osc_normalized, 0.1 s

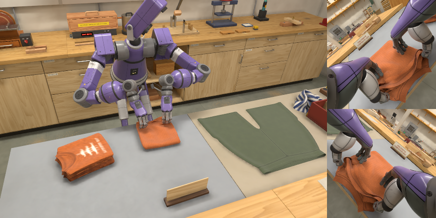R 473 -65 845, -4 -1 -100, 97 25 -4, 51, tips 15 14 124, 21 80 125, 4 80 125, -13 80 122. L 475 71 844, -4 1 -100, -97 25 4, 50, tips 15 -14 124, 21 -80 125, 4 -79 125, -13 -80 122. Base. Camera 1527 -324 1721, -76 28 -58, 33 94 2

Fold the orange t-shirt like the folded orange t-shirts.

[0.012, 0.000, 0.009, -0.007, 0.009, 0.001, -0.05, 0.000, 0.000, 0.000, 0.000, 0.000, 0.000, 0.000, 0.000, 0.000, 0.000, 0.000, 0.000, 0.016, -0.003, 0.006, 0.000, 0.000, 0.000, -0.05, 0.000, 0.000, 0.000, 0.000, 0.000, 0.000, 0.000, 0.000, 0.000, 0.000, 0.000, 0.000, 0.000, 0.000, 0.000]
